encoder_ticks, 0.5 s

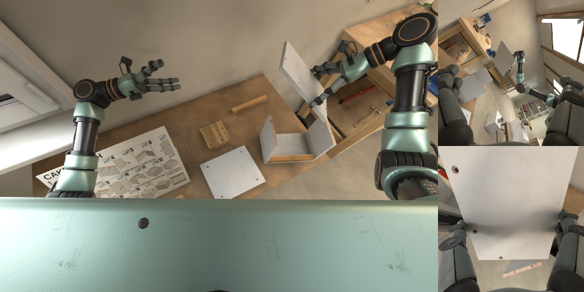R joints 32 34 86 75 -111 35, 537 -299 366, 5 63 -78, 95 -27 -16, 126, tips 0 -81 142, 12 81 142, -12 81 142. L joints 11 24 96 117 -73 76, 520 141 433, 22 -97 12, -49 0 87, 126, tips 0 90 136, 12 -88 137, -12 -88 137. Torso joints 841. Base. Camera 115 1 820, 42 0 -91, 1 -100 0
2409,2437,3029,2904,789,2445,126,0,-81,142,12,81,142,-12,81,142,2169,2319,3135,3379,1213,2911,126,0,90,136,12,-88,137,-12,-88,137,841,0,0,2048

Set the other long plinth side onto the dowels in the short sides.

2412,2437,3020,2904,789,2440,126,0,-42,151,12,50,151,-12,51,151,2172,2314,3131,3373,1211,2913,126,0,90,136,12,-89,138,-12,-89,137,841,-55,72,2074
